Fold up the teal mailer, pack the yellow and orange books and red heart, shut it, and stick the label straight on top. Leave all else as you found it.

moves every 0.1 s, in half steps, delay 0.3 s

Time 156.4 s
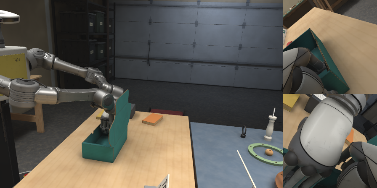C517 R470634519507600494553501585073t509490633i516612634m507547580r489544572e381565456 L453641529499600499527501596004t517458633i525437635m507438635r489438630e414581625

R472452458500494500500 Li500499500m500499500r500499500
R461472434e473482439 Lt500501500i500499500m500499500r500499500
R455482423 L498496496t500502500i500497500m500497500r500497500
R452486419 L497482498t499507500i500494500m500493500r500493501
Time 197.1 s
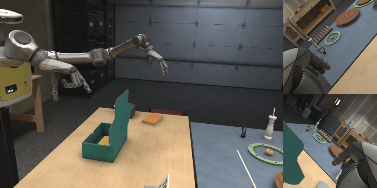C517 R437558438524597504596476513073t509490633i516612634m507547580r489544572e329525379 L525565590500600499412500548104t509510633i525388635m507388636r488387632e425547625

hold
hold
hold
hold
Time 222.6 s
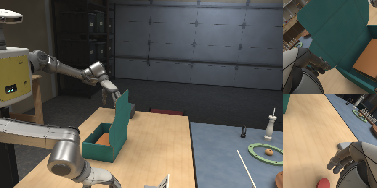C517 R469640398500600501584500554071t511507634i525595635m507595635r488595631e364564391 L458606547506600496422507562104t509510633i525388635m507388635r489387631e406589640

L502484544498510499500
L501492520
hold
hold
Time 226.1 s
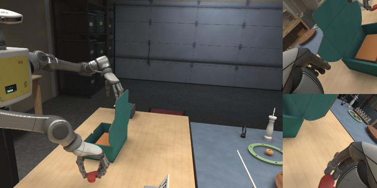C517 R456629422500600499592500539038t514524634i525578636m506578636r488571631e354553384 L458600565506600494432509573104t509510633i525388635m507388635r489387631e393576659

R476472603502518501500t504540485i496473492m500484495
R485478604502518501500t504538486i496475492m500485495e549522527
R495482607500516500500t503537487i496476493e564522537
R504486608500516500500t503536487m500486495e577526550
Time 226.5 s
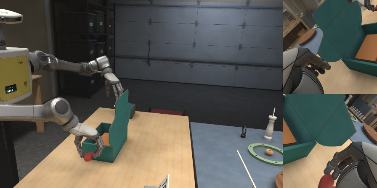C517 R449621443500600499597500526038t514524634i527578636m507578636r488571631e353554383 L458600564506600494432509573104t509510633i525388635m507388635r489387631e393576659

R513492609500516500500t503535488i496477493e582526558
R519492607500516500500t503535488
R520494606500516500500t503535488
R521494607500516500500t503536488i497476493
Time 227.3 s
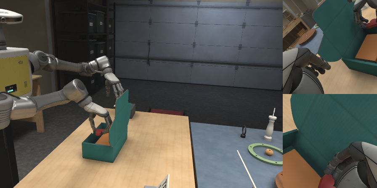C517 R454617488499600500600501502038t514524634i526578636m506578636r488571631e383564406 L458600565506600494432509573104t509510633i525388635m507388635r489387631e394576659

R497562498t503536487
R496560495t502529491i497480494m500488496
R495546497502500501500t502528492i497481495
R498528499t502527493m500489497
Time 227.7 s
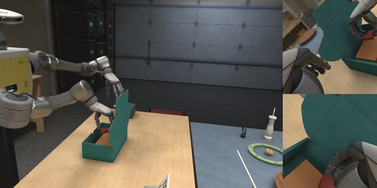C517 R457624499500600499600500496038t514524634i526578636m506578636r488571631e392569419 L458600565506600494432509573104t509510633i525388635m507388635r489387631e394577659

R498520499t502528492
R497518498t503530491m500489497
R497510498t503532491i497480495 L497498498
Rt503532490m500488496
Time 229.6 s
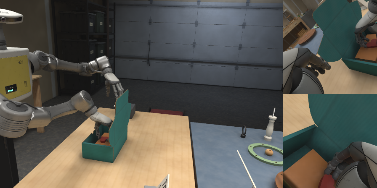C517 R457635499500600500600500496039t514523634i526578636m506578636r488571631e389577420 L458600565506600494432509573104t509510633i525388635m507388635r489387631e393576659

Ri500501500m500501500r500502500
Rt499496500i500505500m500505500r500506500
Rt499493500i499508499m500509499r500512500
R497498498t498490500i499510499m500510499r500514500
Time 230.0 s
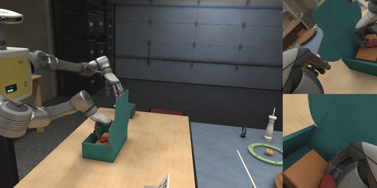C517 R457635499500600500600500496043t514520634i526580636m506580636r488572631e389577420 L458600565506600494432509573104t509510633i525388635m507388635r489387631e393576659

Rt498491500i499510500m500510500r500515500
Rt498491500i499510500m500510500r500514500
Rt498491500i499510500m500511500r500513500
Rt498490500i500510500m500511500r500512500
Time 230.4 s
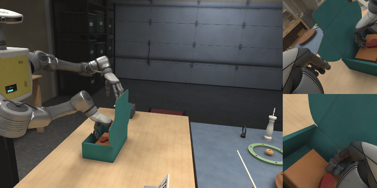C517 R456635499500600500600500497060t512513634i526589635m506589635r488585631e389577420 L458600565506600494432509573104t509510633i525388635m507388635r489387631e393576659

Rt498489500i500511500m500511500r500511500
R498498499t498489500i500509500m500511500r500511500
Ri500506500m500506500
Ri500503500
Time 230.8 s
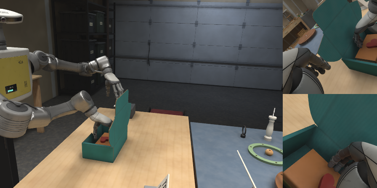C517 R456635499500600500600500497085t510501634i525602635m506603635r488602631e389577420 L458600565506600494432509573104t509510633i525388635m507388635r489387631e393576659

hold
L499484480
L500462448502498501500
R497486498 L502444423503496502500
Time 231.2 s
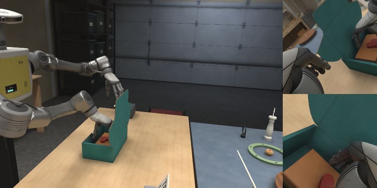C517 R457635499500600500600500496102t509492634i525611635m506611635r488611632e389577420 L458600565506600494432509573104t509510633i525388635m507388635r489387631e393576659

R498462496e508474498 L502438413
R498446499t500498500e511464498 L501438415502496501500
R497442501t500499500e509462497 L501438417502496501500
R492450490501502496500e497478486 L504438417502496501500
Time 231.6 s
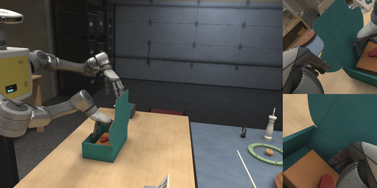C517 R457633499500600500600500497102t509493634i525611635m506611635r488611632e389577420 L459592553505600495431507572104t509510633i525388635m507388635r489387631e402575651

R482466472506504487500e475498465 L507440416502496501500
R478482457509506482500 L510440416502496501500
R481486452513506480500 L513442413502496501500
R484486454513506480500 L521450413502496501500
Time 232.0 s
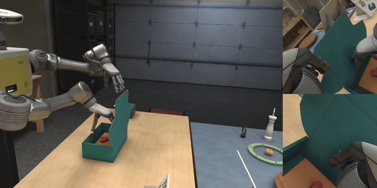C517 R456623498502600501600498496103t509492634i525611635m506611635r488611631e390570418 L460579536504600496428505570104t509510633i525388635m507388635r489387631e417570635

R487488454510508480500 L529458414502496501500
R490490453510508480500 L540472416502496501500
R490490453513506480500e446516458 L545486420502496501500
R493488452513506480500 L544496428500496500500
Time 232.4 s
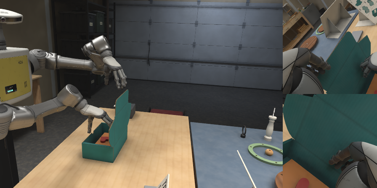C517 R453619488517598509598484490103t509491634i525611635m506611635r488611631e381574407 L464568518502600499426502567104t509510633i525388635m507388635r489387631e428562615

R492488454510506480500 L537500443498496499500
R496490455510506480500 L525500466
R502490453511508479500 L510500488499498497500
R504496464510506485500
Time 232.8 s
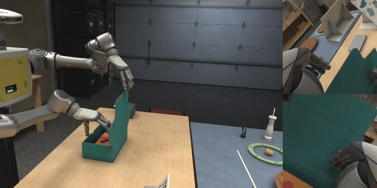C517 R452617478532593516594471483103t509491634i525611635m506611635r488611631e369577398 L474566501499600500424499565104t509510633i525388635m507388635r489387631e433556596

R506508483505502492500
R505520496
R504522501e501512506
R504520501
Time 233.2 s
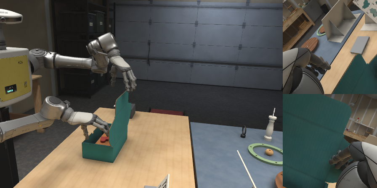C517 R453615470543588521589461477103t509491633i525611635m506611635r488611631e359581392 L476566498500600500423500564104t509510633i525388635m507388635r489387631e433555591

R504518501
R502516501
hold
R502514501
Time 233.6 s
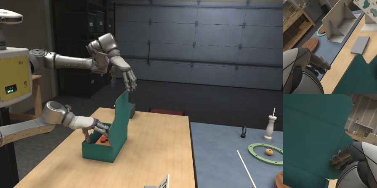C517 R455620469544587521589461477103t509491633i525611635m506611635r488611631e358584392 L476566498500600500423500564104t509510633i525388635m507388635r489387631e433555591

hold
hold
hold
hold
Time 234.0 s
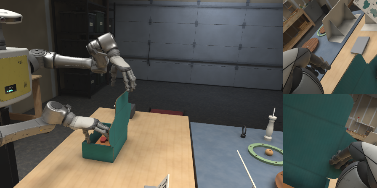C517 R455620469543588522590462477103t509492634i525611635m506611635r488611631e358584393 L476566498500600500423500564104t509510633i525388635m507388635r489387631e433555591

hold
L501498503
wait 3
Li499500500m500501500
Li497500500m499516499r499509501
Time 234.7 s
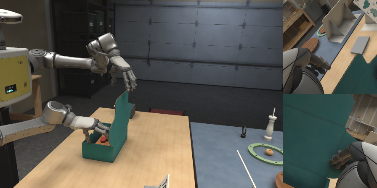C517 R455620469542588522590462477103t509492634i525611635m506611635r488611631e358584393 L476566498500600500423500564104t509510633i525388635m507388635r489387631e433555591

Li494500500m498546485r499540495
Li493500499m499560459r500566467
Li494500499m501544451r501557446
Lm501520465r502529451
Lr501506474
Lm500502493r500501491
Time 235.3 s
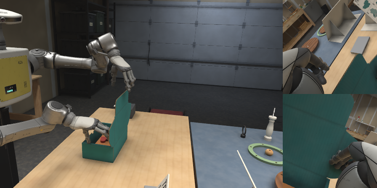C517 R455620469542588522590462477103t509492634i525611635m506611635r488611631e358584393 L476566498500600500423500564084t509510633i520388635m505433620r487428625e433555591

Lr500500494
Lr500499496
hold
hold
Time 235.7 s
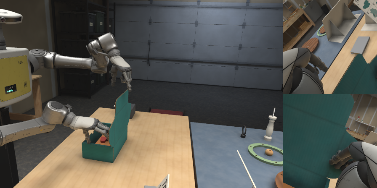C517 R455620469542588522590462477103t509492634i525611635m506611635r488611631e358584393 L476566498500600500423500564074t509510633i516388634m506453584r489457575e433555591

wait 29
Rt500499500
hold
hold
hold
hold
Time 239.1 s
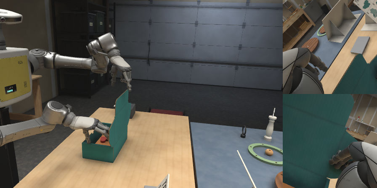C517 R455620469542588522590462477103t509492634i525611635m506611635r488611631e358584393 L476566498500600500423500564074t509510633i516388634m506453581r489457571e433555591

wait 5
L496524495
L491550492
L482560495
L471550505
L455526511498502499500
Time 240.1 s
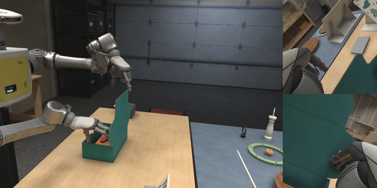C517 R455620469543588522590462477102t509492634i525611635m506610635r488611631e358584393 L476567498500600500423500564074t509510633i516388634m506453581r489457571e433556591

L442506515497502498500
L437504516494500494500e494516532
Rt500498499 L440516516494500494500
Rm500503499 L446532513493500493500
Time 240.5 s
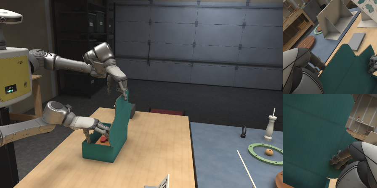C517 R455620469542588522590462477103t509492634i525611635m506610635r488611631e358584393 L470578498501600500424501565074t509510633i516388634m506453581r489457571e432564594

L455546511493500493500i501503501
Rm500505499 L465558510494502494500
Rt499495498i500503499m500507499 L476566508496502495500i502506502
Ri500503499m500508499 L492578505i503510504m501499500
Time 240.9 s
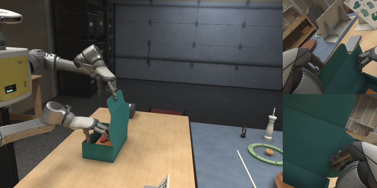C517 R455620469543587521589461477098t509494634i525609636m506607636r488611631e358584393 L458580500507600495424509564075t509510633i515385633m506453581r489457571e430569601

Ri500501500 L510584499i504516506
Rt499495498m501507499 L525576495i502517506
Ri500499500 L529560495i502517505
Rm500501500 L506516502i501516504
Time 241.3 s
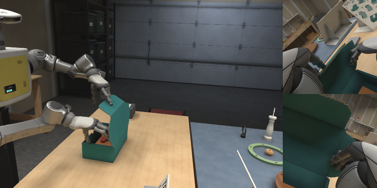C517 R454620469543588522590462477101t509492633i525611635m506608635r488611631e358584393 L452591502513599489425517564077t509510633i516380631m506453580r489457571e426580605

Rm500497501 L480466506
Rt500498500m499496501 L480436506
Rt500499500 L496430502503500502500i499500500
Rt500499500 L519430496506500506500
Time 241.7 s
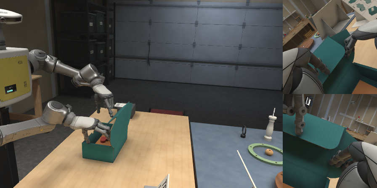C517 R455620469542588522590463477104t509490632i525610635m507615635r488611631e358584393 L456601501511599490425515564068t509510633i518399637m507453580r489457571e424586606

Rt500500501 L537438498508498510500i499498499
Rt500501501 L547456526501492513500i499492498
Rt500502501 L552476563494486513500i499488497e494482549
L554494583490484512500i499489498
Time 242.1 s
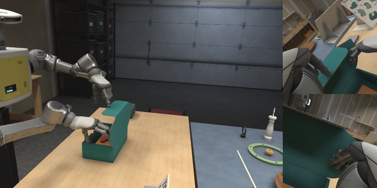C517 R455620469542588522590462477104t509491633i525610635m506611636r488611631e358584393 L455588501510599492425512565067t509511633i517402637m507453580r489457571e428577603

Rt500502500 L553502587489484510500i500493499
L551512583491484511500
L550518580490484512500
L548530577490482512500
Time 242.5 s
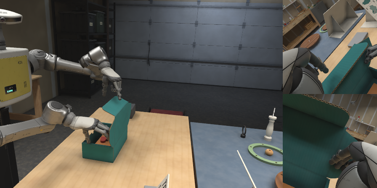C517 R455620469542588522590463477103t509492634i525610635m506611636r488611631e358584393 L465582511501600490419506558073t509511633i516390635m507453580r489457571e427571610

Rt500502501 L543542573490482512500
Rt500503501 L532546561491486511500
L521546545493488507500
Rt500503501 L509554523
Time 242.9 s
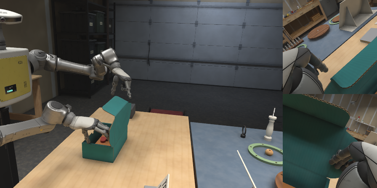C517 R455620469542588522590463477103t509492633i525610635m506611636r488611631e358584393 L475586528494598482412503547073t509510633i517389635m507453580r489457571e422575623

Rt501504501 L502564508
L497568501
L494564501500498500500
L481550507500496500500
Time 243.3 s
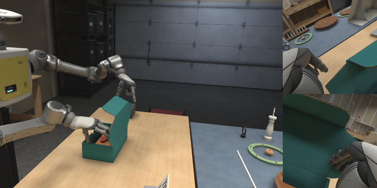C517 R455620469542588522590463478102t509492634i525610635m506611636r488611631e358584393 L480596538490597476408500540073t509510633i517389635m507453580r489457571e417581629

L466536512498496496500
L449524512494494487500
L435518505491492477500
Rm501501499 L431518496490498472500
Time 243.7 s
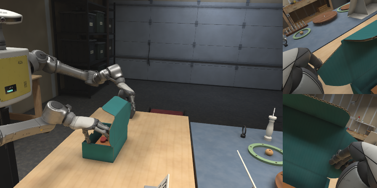C517 R455620469542588522590463478102t509492634i525610635m506611636r488611631e358584393 L479609539490597476408500538073t509510633i517389635m507453580r489457571e413588631

L435520486488504471500
Rm500503499 L446520477486512470500i500498499
L457518470485520471500e446548510
Rt500502500m500505499 L474516466486526477500e466526509
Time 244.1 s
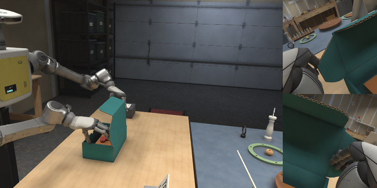C517 R455620470542588522590462478100t509494634i525610635m506608636r488611631e358584393 L467613540505595471407516534074t509510633i516388635m507453580r489457571e402599638

Rm500505500 L489512462490532482500
L505508456492534487500
Rm500503500 L520504451492532490500
Rm499500500 L533502450494526494500i502495498
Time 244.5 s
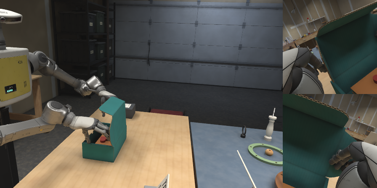C517 R455620469542588522590462478100t509493634i525610635m507609635r488611631e358584393 L459617534520590460417537543073t509510633i515389634m507453580r489457571e391609640

Rm500498500 L540498452495522497500i502493498
L535498465497512498500
L522500481497504498500i502492497
Rm500499500 L510506492
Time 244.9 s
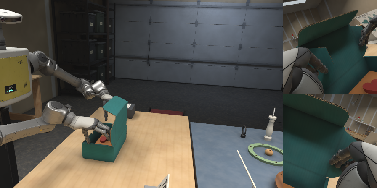C517 R455620469542588522590462478103t509493633i525610635m507613635r488611631e358584393 L463618524516586452432545557072t509510633i516392635m507453580r489457571e396606638

L504512498i500496498
L501518498
L501524498
Li499495498
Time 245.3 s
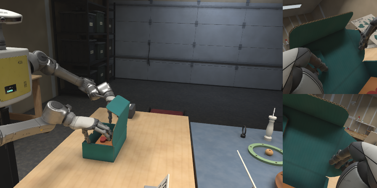C517 R455620469542588522590463478102t509493633i525610635m507611635r488611631e358584393 L468618518515585449436547560074t509510633i518388634m507453580r489457571e401603635

L503524499i498495498
hold
Li498496498
R503510499t501504501i500497500m500498500r500499500
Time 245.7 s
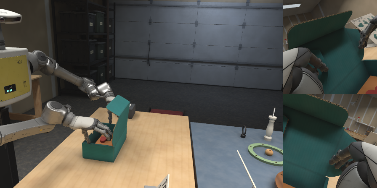C517 R454620469543588522590462477101t509494633i525610635m507611635r488611631e358584393 L468619518514585450436546561072t509509633i518388634m507453580r489457571e401603634

R495498492t501506501i500493500m500494500r500495500 Lt500503499
R489484483t501509500i500491500m500491500r500492500 Li499497498
R484470480t502510500i500490500m500490500r500490500 L502522501496500495500i499497498
R483460479498498499500t502509499i500490500m500489500r500489500 Lt500503499
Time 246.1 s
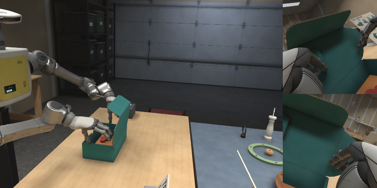C517 R455620469542588522590462477100t509494634i525610635m507610635r488611631e358584393 L468619518513586451435545561073t509509633i516387634m507453580r489457571e402602634

R494454480497486501500t502509500i500489500m500489500r500489500e484440473
R508448481497470505500t501505500i500494500m500494500r500490500
R516444479496462507500t501505500i500495500m500495500r500495500
R518444480496462507500t500504500m500499500r500497500 Li500494497
